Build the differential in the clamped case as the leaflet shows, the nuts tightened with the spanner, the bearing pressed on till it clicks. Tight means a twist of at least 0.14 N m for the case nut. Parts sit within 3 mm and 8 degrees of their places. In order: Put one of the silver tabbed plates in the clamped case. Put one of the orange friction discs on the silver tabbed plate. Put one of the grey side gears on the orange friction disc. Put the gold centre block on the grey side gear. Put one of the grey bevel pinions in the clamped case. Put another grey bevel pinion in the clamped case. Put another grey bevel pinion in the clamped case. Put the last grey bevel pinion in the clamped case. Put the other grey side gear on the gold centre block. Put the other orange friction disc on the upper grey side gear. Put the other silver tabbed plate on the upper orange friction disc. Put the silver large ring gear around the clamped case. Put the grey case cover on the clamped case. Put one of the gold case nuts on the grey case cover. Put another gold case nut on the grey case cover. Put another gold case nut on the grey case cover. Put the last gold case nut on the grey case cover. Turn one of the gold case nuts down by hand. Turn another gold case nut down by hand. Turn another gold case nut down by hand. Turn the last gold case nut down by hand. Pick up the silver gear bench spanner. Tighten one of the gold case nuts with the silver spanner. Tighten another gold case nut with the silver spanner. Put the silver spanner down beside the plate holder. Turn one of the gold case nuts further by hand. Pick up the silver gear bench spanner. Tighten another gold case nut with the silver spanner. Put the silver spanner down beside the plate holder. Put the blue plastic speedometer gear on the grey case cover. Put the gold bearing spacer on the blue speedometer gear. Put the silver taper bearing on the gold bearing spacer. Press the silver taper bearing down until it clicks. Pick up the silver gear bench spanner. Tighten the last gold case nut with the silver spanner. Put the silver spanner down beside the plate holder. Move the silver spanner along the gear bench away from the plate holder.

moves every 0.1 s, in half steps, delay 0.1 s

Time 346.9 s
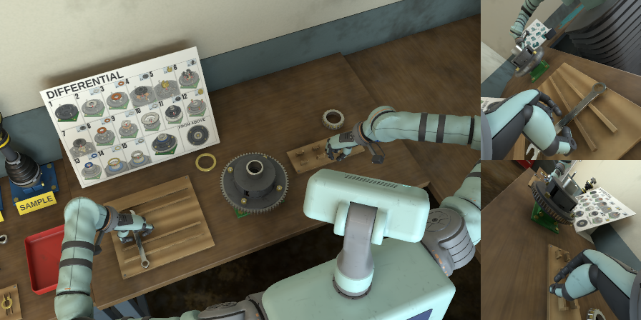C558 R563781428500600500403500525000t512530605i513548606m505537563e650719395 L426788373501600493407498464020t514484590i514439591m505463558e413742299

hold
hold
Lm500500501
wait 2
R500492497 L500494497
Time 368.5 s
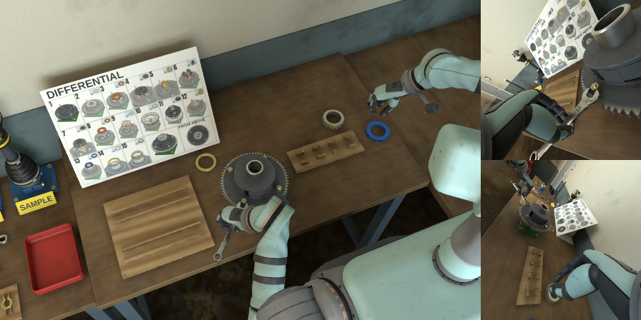C558 R585741437500600500403500525000t512530605i513548606m505537563e670688396 L489769372492600500589507455009t513473604i518451606m504451605e505755293

L501498504
hold
hold
hold
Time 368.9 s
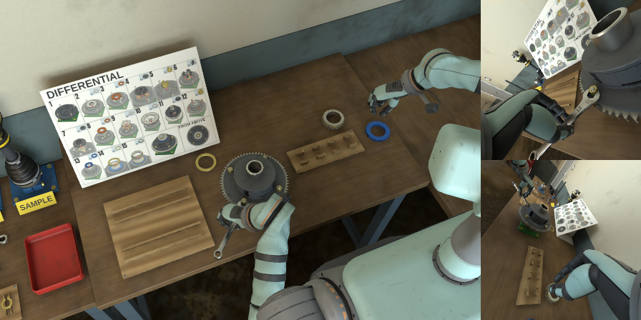C558 R585741437500600500403500525000t512530605i513548606m505537563e670688396 L489769373492600500589507455009t513473605i518451606m504451605e505755293

hold
hold
hold
hold
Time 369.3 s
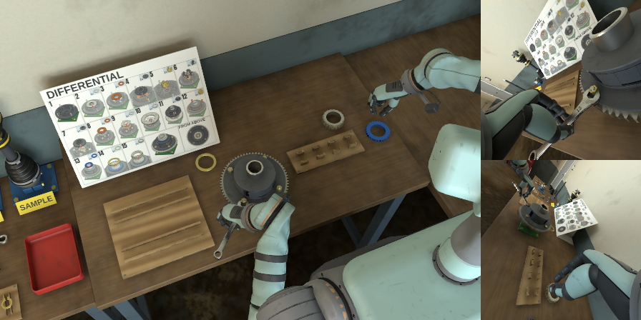C558 R585741437500600500403500525000t512530605i513548606m505537563e670688396 L489769373492600500589507455009t513473605i518451606m504451605e505755293

hold
hold
L501496501
L500496506
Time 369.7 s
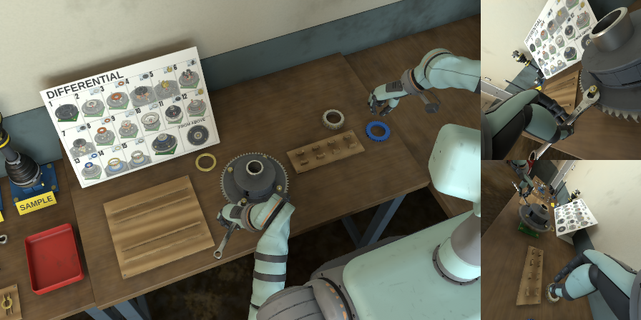C558 R585741437500600500403500525000t512530605i513548606m505537563e670688396 L489769373492600500589507455009t513473605i518451606m504451605e505755294

L501496507
L501496507
hold
L500498500
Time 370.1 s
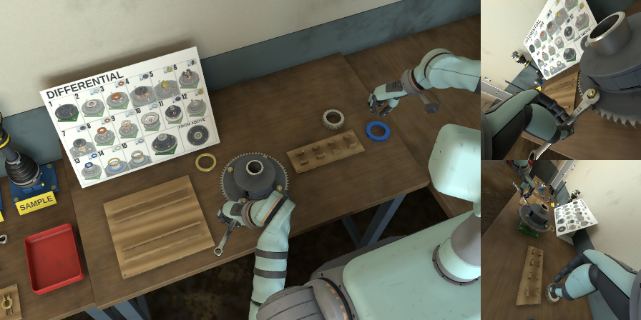C558 R585741437500600500403500525000t512530605i513548606m505537563e670688396 L489769375492600500589507455009t513473605i518451606m504451605e505755295

Lt502491497
hold
hold
L493496501501512501500e458492495
L487498504501524501500
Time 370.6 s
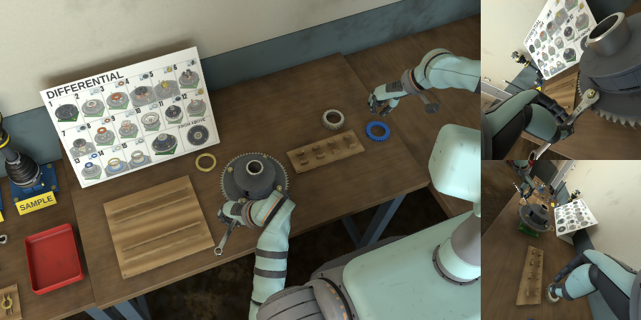C558 R585741437500600500403500525000t512530605i513548606m505537563e670688396 L489769375492600500589507454009t514473604i518451606m504451605e502755295

L483498505501530499500
L483498508500530497500
L485498508500530500500e435480491
L485496508500530500500
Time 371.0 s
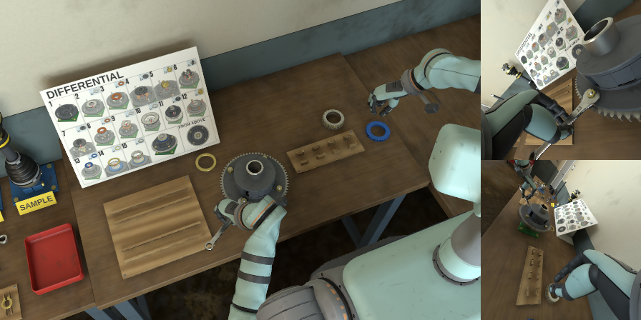C558 R585741437500600500403500525000t512530605i513548606m505537563e670688396 L486769377492600502576507436009t514473604i518451606m504451605e488751292

L487496509500530500500
L487496509501530499500
L488496511501530499500
L488496511500530500500
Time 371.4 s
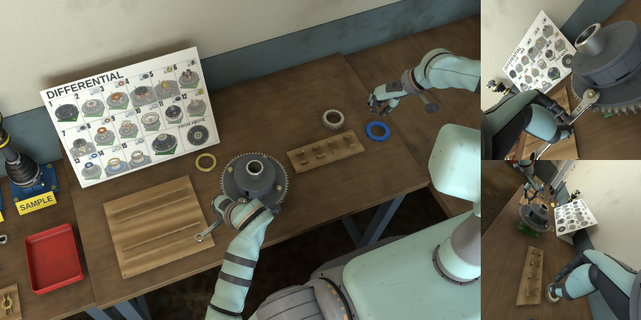C558 R585741437500600500403500525000t512530605i513548606m505537563e671688396 L483769379493600504560507420009t514473604i518451606m504451605e476745290

L489498512500530500500
L489498512501530499500e449464500
L489496512501530499500e452462500
L491496514500528500500t500492498
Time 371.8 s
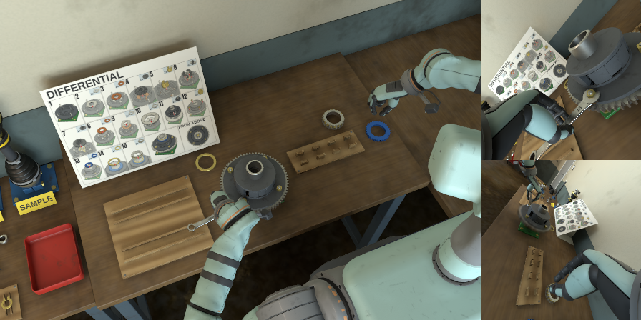C558 R585741437500600500403500525000t512530605i513548606m505537563e670688396 L481769382494600505540507409009t514473604i518451606m504451605e466738290

L494496508500518500500
hold
hold
hold
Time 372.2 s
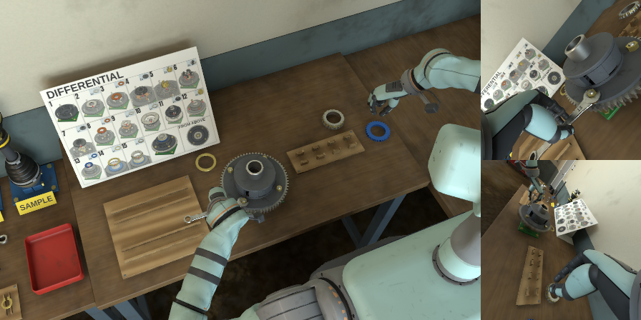C558 R585741437500600500403500525000t512530605i513548606m505537563e671688396 L481769384495600506530507405010t514473604i518451606m504451605e463736290

hold
hold
hold
hold
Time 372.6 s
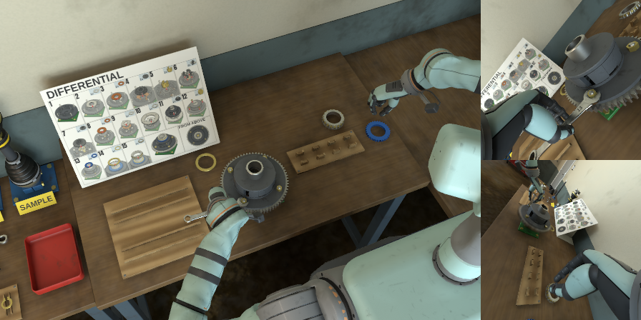C558 R585741437500600500403500525000t512530605i513548606m505537563e670688396 L481769384495600506530507405009t514473604i518451606m504451605e463736290

hold
hold
hold
hold
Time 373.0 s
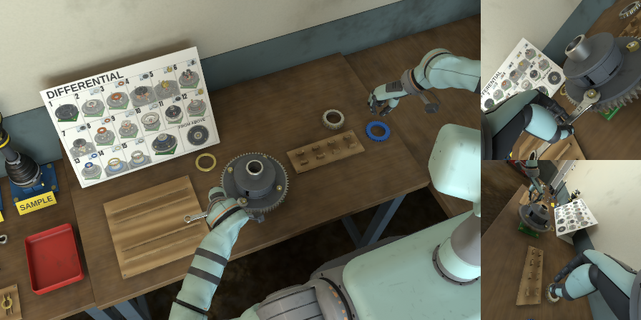C558 R585741437500600500403500525000t512530605i513548606m505537563e670688396 L481769384495600506530507405009t514473604i518451606m504451605e463736290

hold
Lt499491497
hold
hold
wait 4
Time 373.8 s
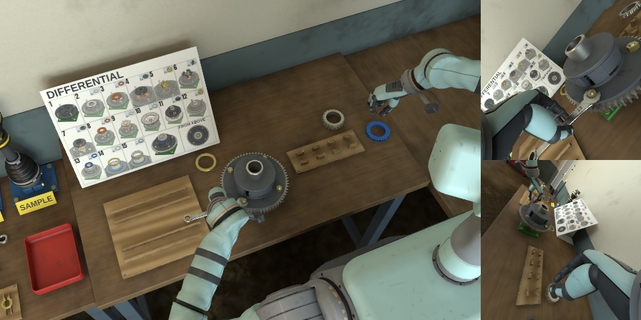C558 R585741437500600500403500525000t512530605i513548606m505537563e670688396 L481769384495600506530507405009t514473604i518451606m504451605e463736290

hold
hold
hold
hold
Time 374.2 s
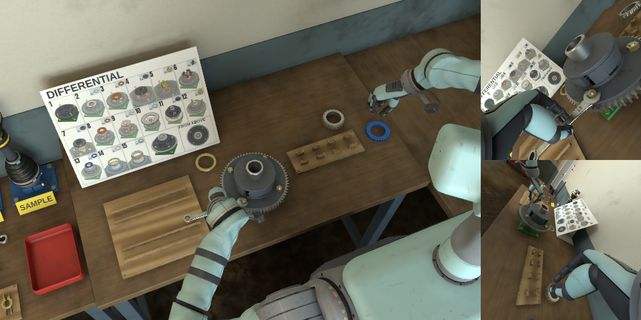C558 R585741437500600500403500525000t512530605i513548606m505537563e670688396 L481769384495600506530507405009t514473604i518451606m504451605e463736290

hold
hold
hold
hold
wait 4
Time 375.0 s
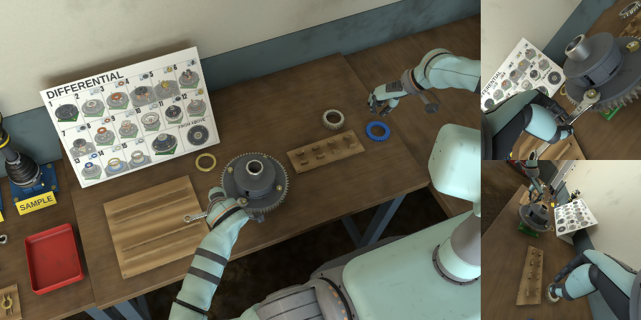C558 R585741437500600500403500525000t512530605i513548606m505537563e670688396 L481769384495600506530507405009t514473604i518451606m504451605e463736290

hold
hold
hold
hold
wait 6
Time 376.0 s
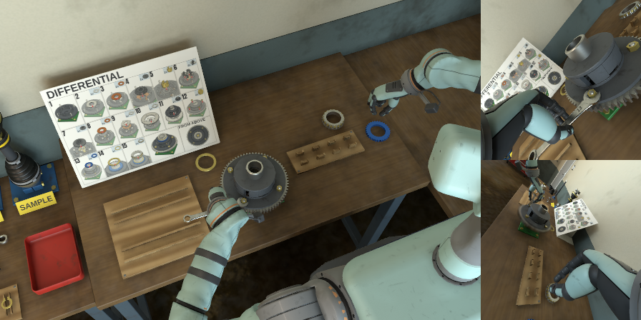C558 R585741437500600500403500525000t512530605i513548606m505537563e670688396 L481769384495600506530507405009t514473604i518451606m504451605e463736290

hold
hold
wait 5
L500498497
L500498494500494500500
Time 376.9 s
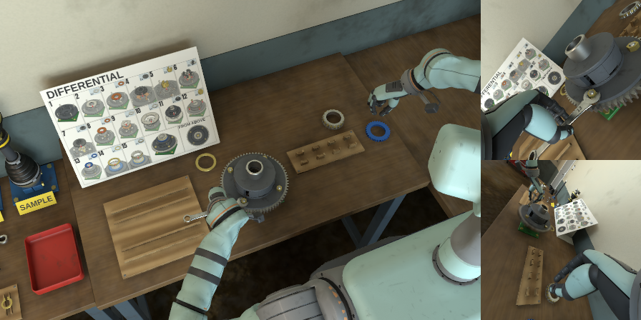C558 R585741437500600500403500525000t512530605i513548606m505537563e670688396 L481769384495600506530507405009t514473604i518451606m504451605e463736290

L503496492500488500500
L502496493500490500500
hold
hold
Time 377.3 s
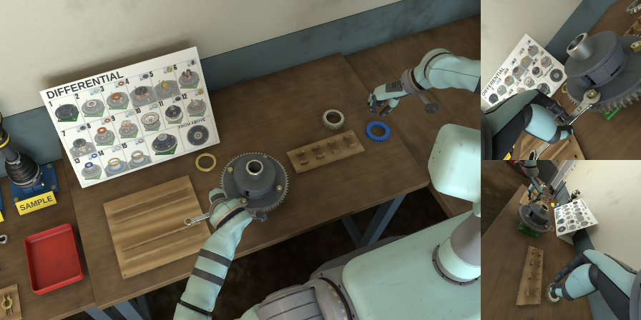C558 R585741437500600500403500525000t512530605i513548606m505537563e670688396 L481769383494600506536507407009t513473604i518451606m504451605e465737290

hold
hold
hold
hold
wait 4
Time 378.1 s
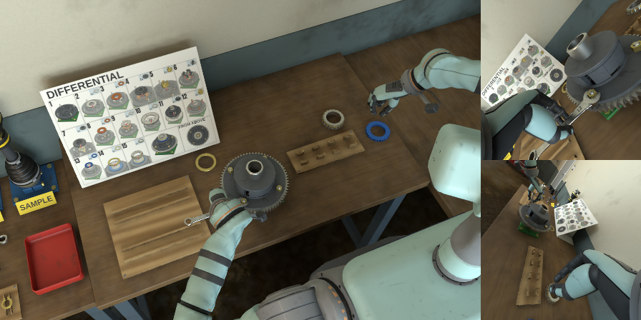C558 R585741437500600500403500525000t512530605i513548606m505537563e670688396 L481769383494600506536507407009t513473604i518451606m504451605e465738290

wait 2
L499498496
L497498494
L496498496
L496496496
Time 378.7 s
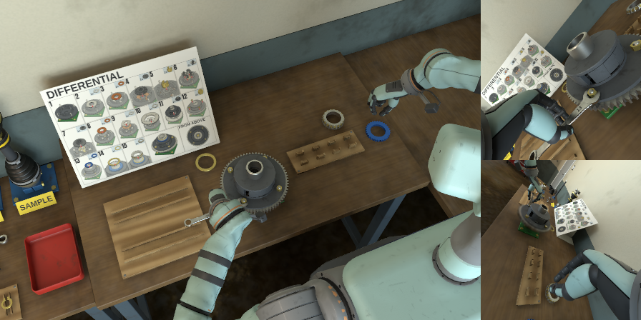C558 R585741437500600500403500525000t512530605i513548606m505537563e671688396 L481769383494600506536507407009t514473604i518451606m504451605e465737289

hold
hold
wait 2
Lt500492498
L497498497
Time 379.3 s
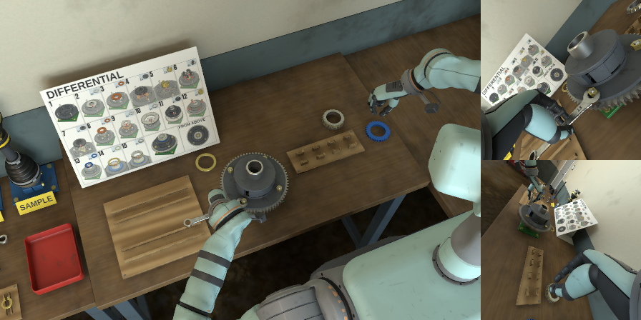C558 R585741437500600500403500525000t512530605i513548606m505537563e671688396 L480769383494600506536507407009t514473604i518451606m504451605e465737289

L493498493
L487498488500498500500
L483496483500496500500
L484494479500492500500
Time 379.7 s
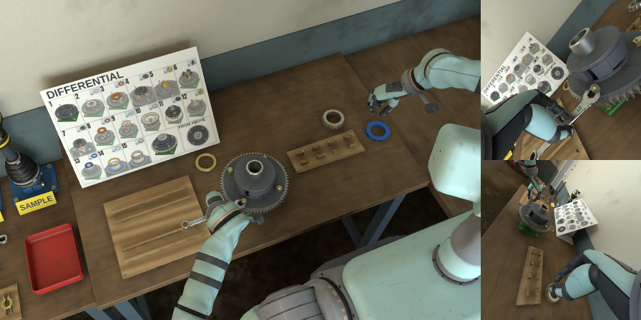C558 R585741437500600500403500525000t512530605i513548606m505537563e670688396 L478769381494600505537507407009t514473604i518451606m504451605e464736287

L499496472500478500500
L513496467500460500500
L526494463500446500500
L535496464500438500500
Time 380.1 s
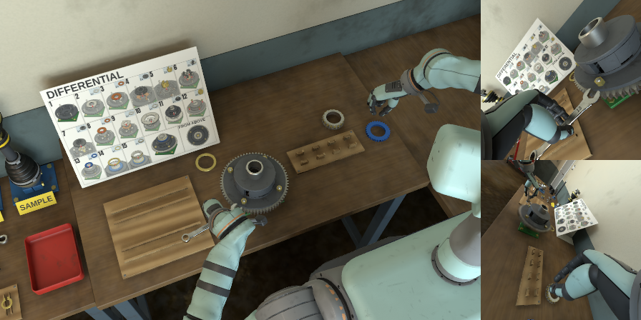C558 R585741437500600500403500525000t512530605i513548606m505537563e670688396 L480769374494600504561507421009t513473604i518451606m504451605e474744284

L541498468499436501500
L545498473499436501500
L548498481500436503500e635536537
L547498487499438501500e628520544
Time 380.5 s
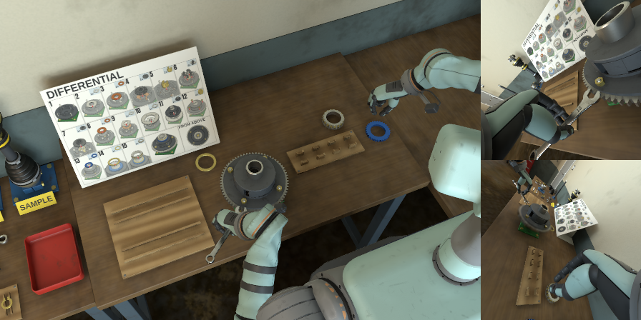C558 R585741437500600500403500525000t512530605i513548606m505537563e670688396 L489769368492600500590507458009t513473604i518451606m504451605e503755289

L537496494499450501500
L526496499500466500500
L512498505500482500500e527498521
L503500506
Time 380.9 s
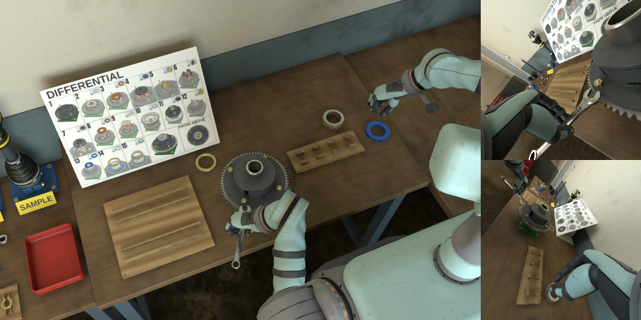C558 R586741437500600500403500525000t512530605i513548606m505537563e670688396 L495769368492600498598507484009t513473604i518451606m504451605e518756296

L498500504
hold
hold
hold
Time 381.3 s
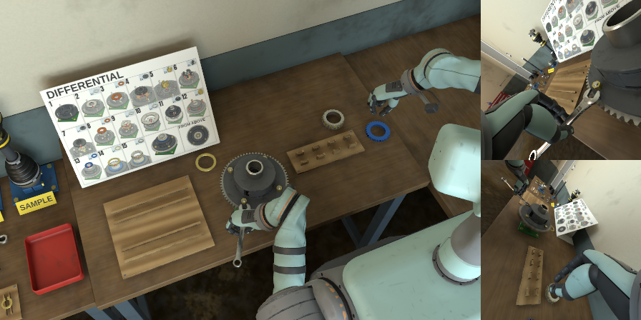C558 R585741437500600500403500525000t512530605i513548606m505537563e670688396 L495769369492600498598507484009t513473604i518451606m504451605e518755297

hold
hold
hold
L500498497500498500500
hold
